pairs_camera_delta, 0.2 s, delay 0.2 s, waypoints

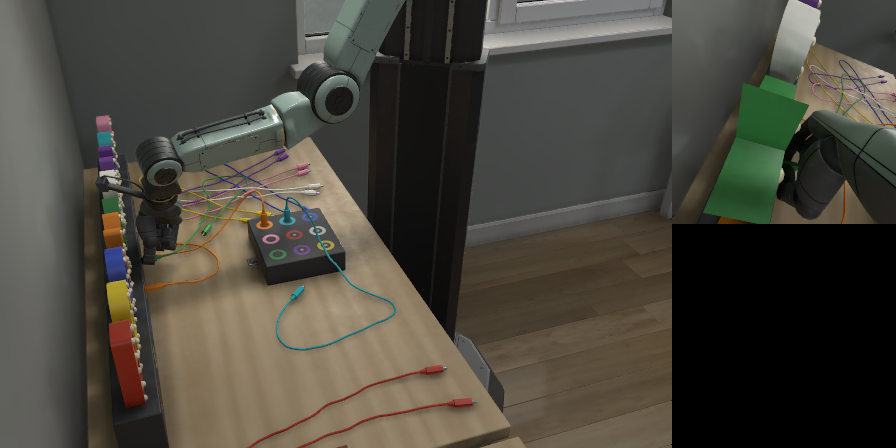R -381 82 1362, -16 97 20, -9 -21 97, 0, tips 16 44 127, 24 69 130, 8 55 76, -13 52 67. Base. Camera 840, -1 -85 -53

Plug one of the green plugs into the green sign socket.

position x=-12 y=+0 z=-8 rotation rx=-0.1 ry=-0.8 rz=-0.1 thumb thumb_x=+7 thumb_y=+15 thumb_z=-7 index index_x=+3 index_y=-17 index_z=-10 middle middle_x=+0 middle_y=-1 middle_z=+0 ring ring_x=+0 ring_y=-1 ring_z=+0 | base forward=+0 left=+0 turn_left=+0.0
